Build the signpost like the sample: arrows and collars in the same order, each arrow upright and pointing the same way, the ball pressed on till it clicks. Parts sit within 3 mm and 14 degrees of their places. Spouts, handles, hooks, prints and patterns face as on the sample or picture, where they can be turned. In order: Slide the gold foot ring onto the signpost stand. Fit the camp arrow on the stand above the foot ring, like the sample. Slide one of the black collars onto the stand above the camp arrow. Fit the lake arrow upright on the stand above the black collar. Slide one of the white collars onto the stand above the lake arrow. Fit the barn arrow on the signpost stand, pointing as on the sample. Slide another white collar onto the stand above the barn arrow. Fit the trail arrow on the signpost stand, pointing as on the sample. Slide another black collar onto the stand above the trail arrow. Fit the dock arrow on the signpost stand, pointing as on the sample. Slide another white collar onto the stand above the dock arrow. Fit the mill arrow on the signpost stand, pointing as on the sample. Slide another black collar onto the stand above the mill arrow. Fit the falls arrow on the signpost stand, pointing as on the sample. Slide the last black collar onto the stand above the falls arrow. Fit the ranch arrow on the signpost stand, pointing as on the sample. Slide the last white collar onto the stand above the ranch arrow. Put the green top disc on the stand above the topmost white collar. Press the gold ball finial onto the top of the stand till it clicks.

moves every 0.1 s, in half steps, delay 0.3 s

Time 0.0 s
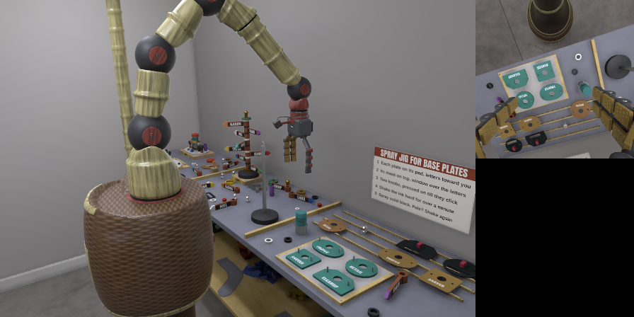C517 R551608555500600500471500596132e478467529

R499496497
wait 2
Re504508501
hold
Re500512500
Re498514499
Re496518499
Re496516499
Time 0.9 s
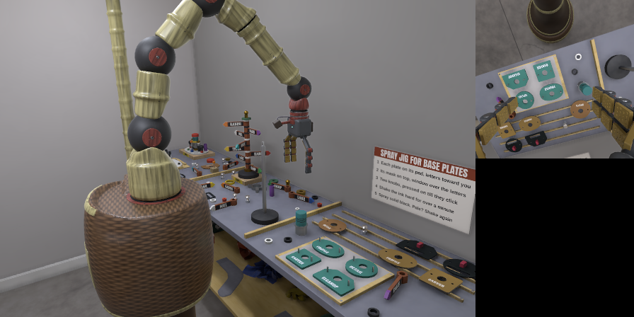C517 R551608555500600500471500596132e477468528

Re496518499
Re494520498
Re492524498
R499494497e490524497
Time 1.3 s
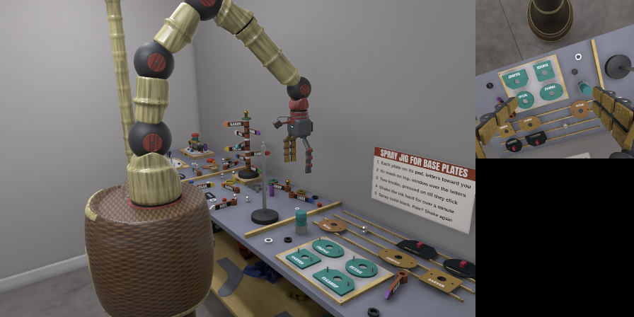C517 R551608555500600500471500596132e475471527

Re490526497
Re490528497
Re490530497
Re492530498
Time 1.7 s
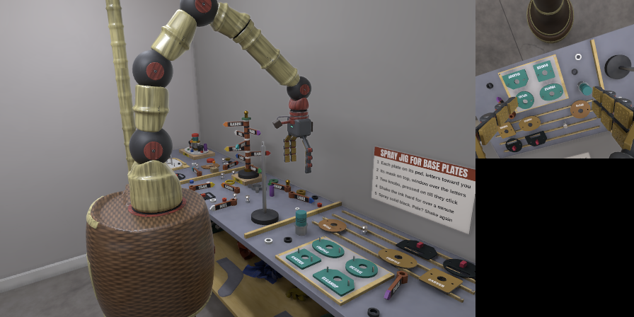C517 R551608555500600500471500596132e472475526

Re492530498
Re492530498
Re492530498
Re494530498
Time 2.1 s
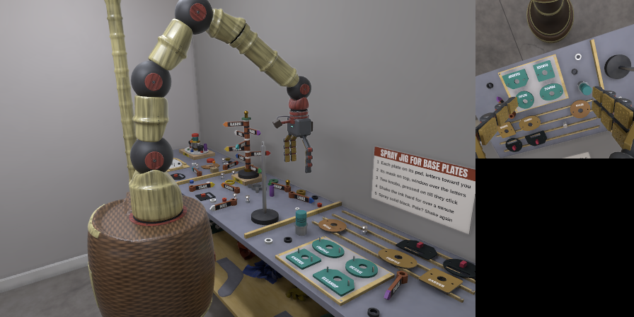C517 R551608555500600500471500596132e468481525

Re496530499
Re496528499
R499498496e496528499
Re496528499
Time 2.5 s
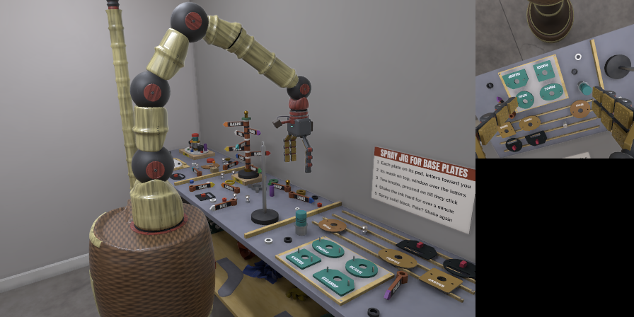C517 R551607555500600500471500596132e465486524

Re496528499
Re496528499
Re498528499
Re498528499
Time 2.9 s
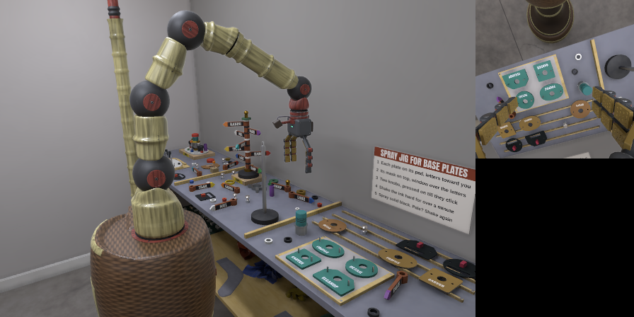C517 R551608555500600500471500596132e463490523

Re498528499
R499498497e498528499
Re498528499
Re498528499
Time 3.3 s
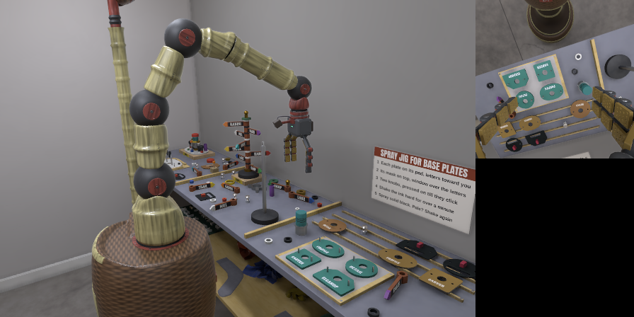C517 R551608555500600500471500596132e460497522

Re498528499
Re500528500
Re500528500
R499498497e500528500
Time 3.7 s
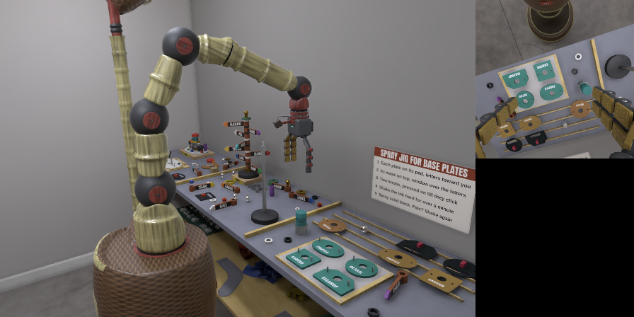C517 R551607555500600500471500596132e458501521

Re500528500
Re500528500
Re500528500
Re502528501
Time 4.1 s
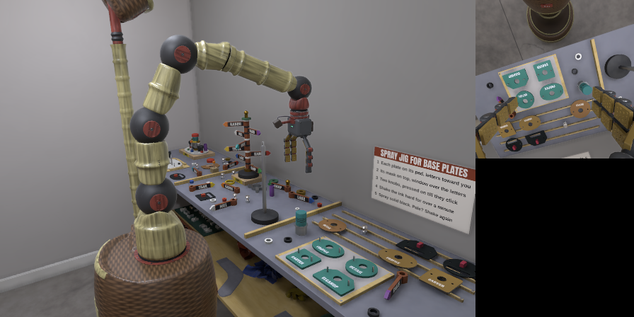C517 R551607555500600500471500596132e456508520

Re502528501
Re502528501
Re502528501
Re502528501
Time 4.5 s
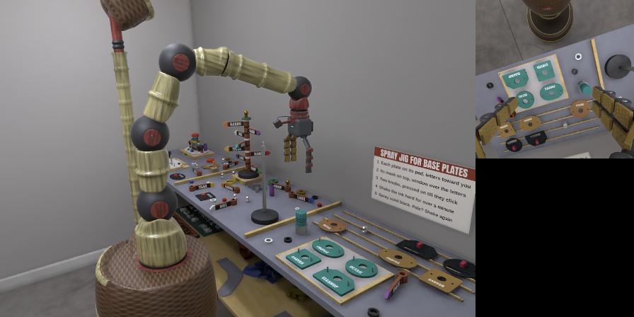C517 R551607555500600500471500596132e455514520

Re502528501
Re504528501
R499498497e504528501
Re504528501
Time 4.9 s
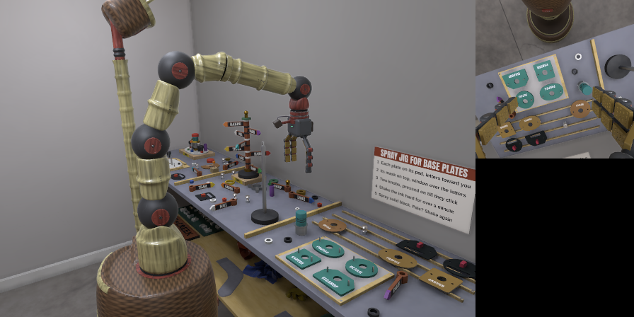C517 R551608555500600500471500596132e454519520

Re504528501
Re504528501
Re504528501
Re506528502
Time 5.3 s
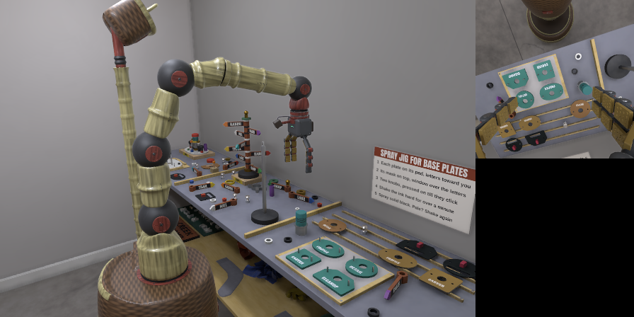C517 R551608555500600500471500596132e453523519

Re506528502
R499498497e506528502
Re506524502
Re506516502
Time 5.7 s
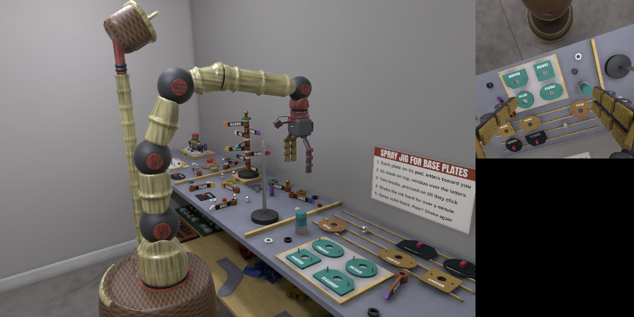C517 R551608555500600500471500596132e453529519

Re506510502
Re508508502
hold
Re506504502
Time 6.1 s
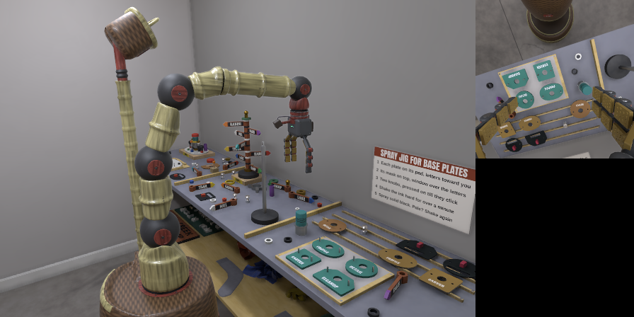C517 R551608555500600500471500596132e452534519

hold
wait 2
R509498499501502498500
R524500503502502494500
R547522511503502490500
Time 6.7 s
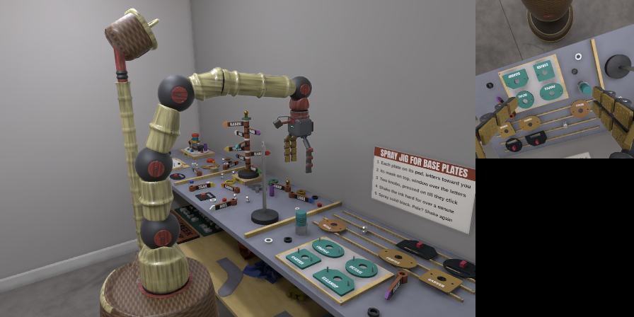C517 R551608555500600500471500596132e452534519

R566548516504504487500
R580566519505506485500
R586568521505506483460
R586568521506504481460
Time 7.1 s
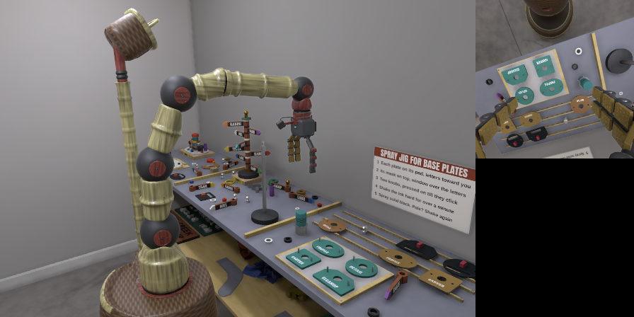C517 R558611557505600501472500596132e458536521

R586566519504504480460
R586566519505506478500
R586568521505506478500
R586568521504504480500
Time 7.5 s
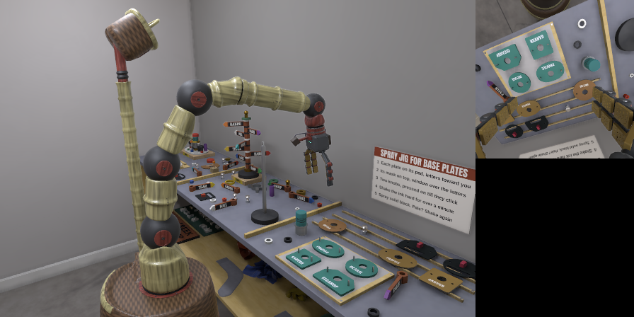C517 R576626562516599504476500597132e469541525

R586566521504504480500
R586566521505506478500
R582564519505506478460
R571556516503504482460
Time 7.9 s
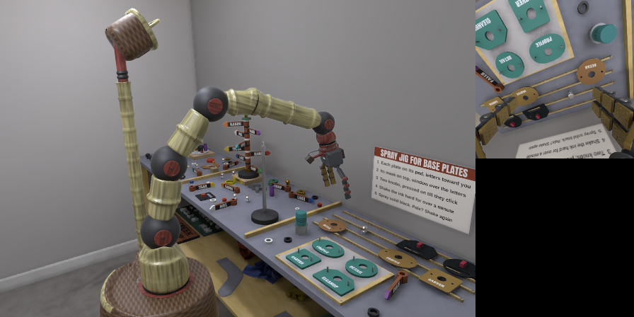C517 R595641566528596505480500598132e482548529

R557544514504502487460
R539526508504502489460
R522514503502502492464
R508504500
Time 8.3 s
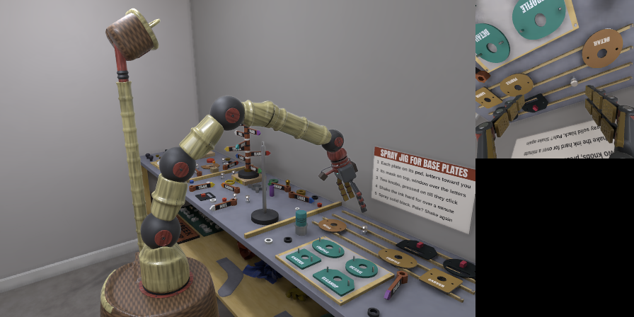C517 R612654571539592506484500599104e492555533

hold
hold
hold
R499496497
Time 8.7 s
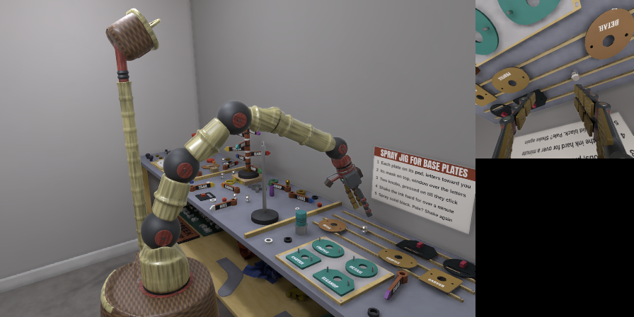C517 R616657572543590507485500599072e494557534

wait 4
R497494495
hold
hold
hold
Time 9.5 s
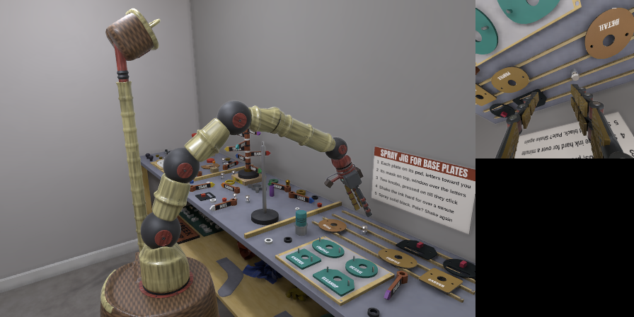C517 R616657572543590507485500599063e494557534

hold
B500503500
B500510500
B499518500
B498525500
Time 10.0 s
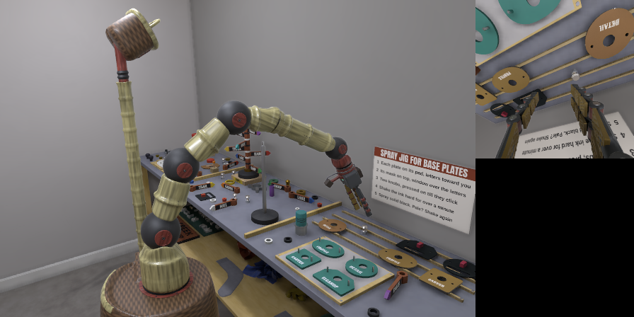C517 R616657571543590507485500599063e494557534

B498532500
B498540500
B498546500
B497552501
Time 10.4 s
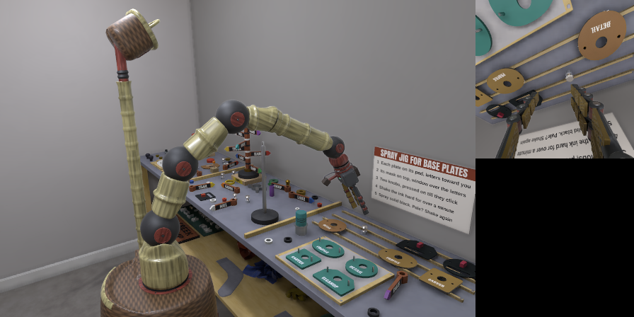C517 R613657579543590507485499599063e490557543

B497557501
B497562500
B497565500
B497568501
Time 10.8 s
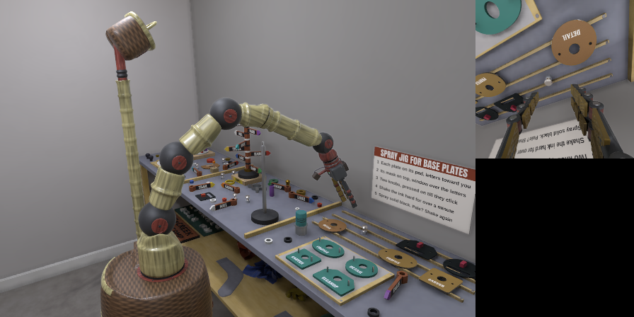C517 R606657598543590507485499599063e483557564

B496571501
B496572500
B496573500
B496572500
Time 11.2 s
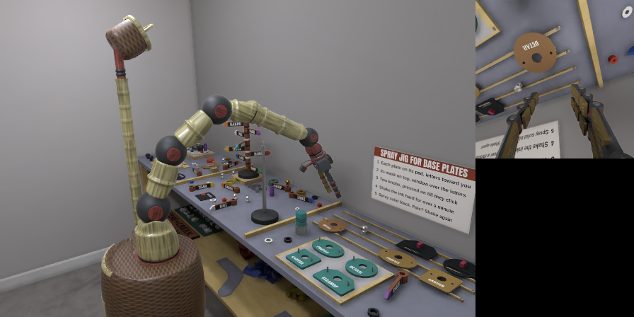C517 R598657621543590507485499599063e476557584

B496571501
B497569501
B497567500
B497563500
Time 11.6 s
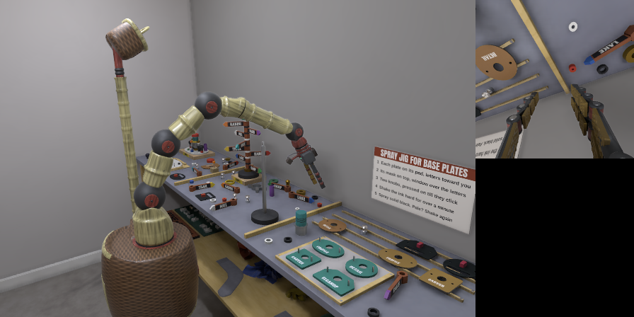C517 R586657654543590507485500599063e463557620

B497558500
B497553500
B497548500
B498541501
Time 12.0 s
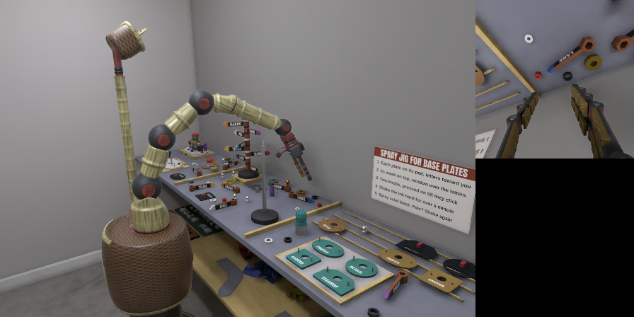C517 R577657681543590507485500599063e454557645

B499534501
B499527500
B499520500
B499512500
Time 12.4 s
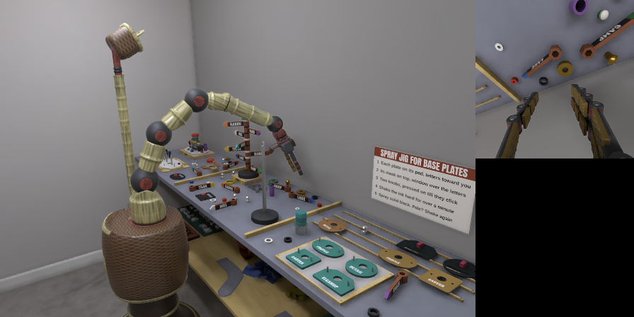C517 R570657699543590507485500599063e448557662

hold
hold
hold
hold
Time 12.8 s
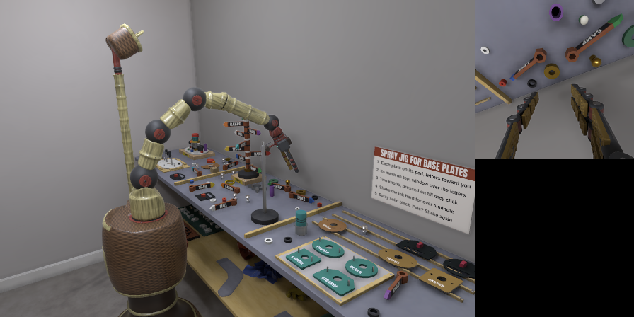C517 R568657706543590507485500599063e445557668

hold
hold
hold
R499498497
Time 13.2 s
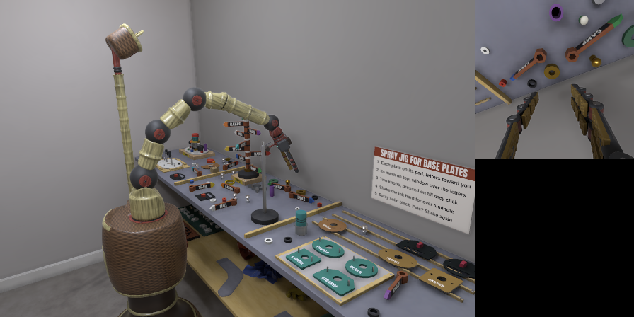C517 R568657706543590507485499599063e445557668

R501508496
R506524495
R512548495
R518566495
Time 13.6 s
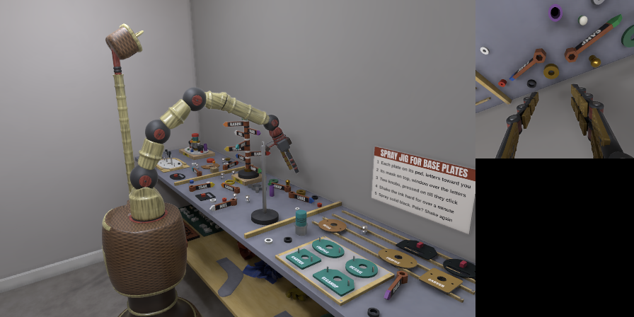C517 R568657706543590507485499599063e445557668

R521576494
R521576492
R517570493
R514560496
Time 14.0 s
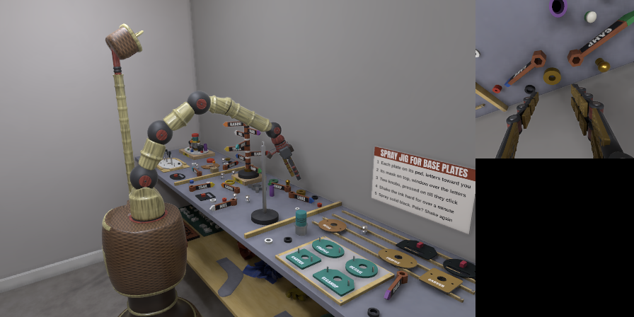C517 R571669705543590507485500599063e450562669

R511546497
R507534498
R504522499
R501514498
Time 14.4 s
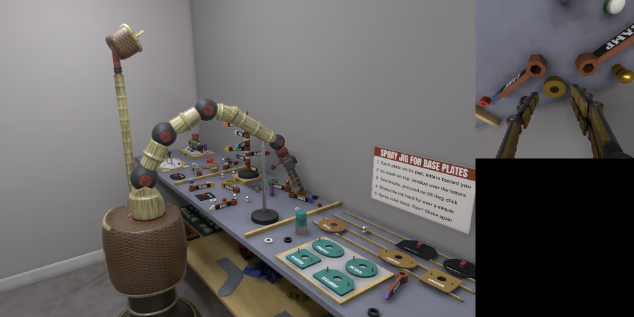C517 R575684705543590507485500599063e458570670

R499506497
hold
hold
R499498497500500500473
